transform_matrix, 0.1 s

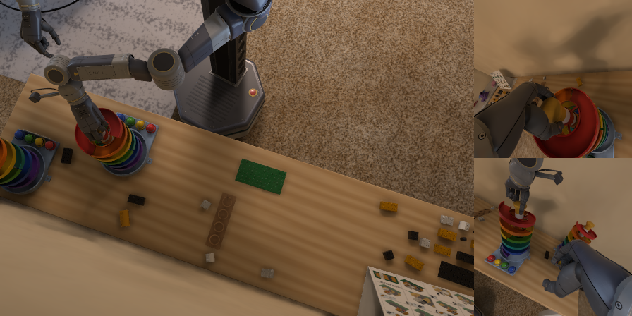R 430 -336 1090, 2 27 -96, 97 23 8, 23, tips 15 21 124, 15 73 125, 6 44 74, -10 40 66, -22 39 60. L 593 -73 1059, 0 1 -100, -60 -80 -1, 36, tips 15 -20 124, 24 -71 125, 6 -70 125, -10 -40 66, -21 -39 59. Base. Camera 674 507 2250, -19 -11 -98, -49 87 0
right matrix: -0.243 0.970 0.019 0.430 0.935 0.229 0.272 -0.336 0.259 0.084 -0.962 1.090; gripper: 0.023; thumb: 0.015 0.021 0.124; index: 0.015 0.073 0.125; middle: 0.006 0.044 0.074; ring: -0.010 0.040 0.066; little: -0.022 0.039 0.060
left matrix: 0.803 -0.596 0.001 0.593 -0.596 -0.803 0.006 -0.073 -0.003 -0.006 -1.000 1.059; gripper: 0.036; thumb: 0.015 -0.020 0.124; index: 0.024 -0.071 0.125; middle: 0.006 -0.070 0.125; ring: -0.010 -0.040 0.066; little: -0.021 -0.039 0.059
base: 0.000 0.000 0.000

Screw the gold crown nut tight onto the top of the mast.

right matrix: -0.243 0.970 0.019 0.430 0.935 0.229 0.271 -0.335 0.259 0.084 -0.962 1.090; gripper: 0.022; thumb: 0.015 0.020 0.124; little: -0.021 0.039 0.060
left matrix: 0.565 -0.825 -0.006 0.593 -0.825 -0.565 0.004 -0.073 -0.006 0.003 -1.000 1.059; gripper: 0.018; thumb: 0.016 -0.036 0.121; index: 0.023 -0.064 0.123; middle: 0.006 -0.064 0.123; ring: -0.010 -0.040 0.063; little: -0.020 -0.039 0.056
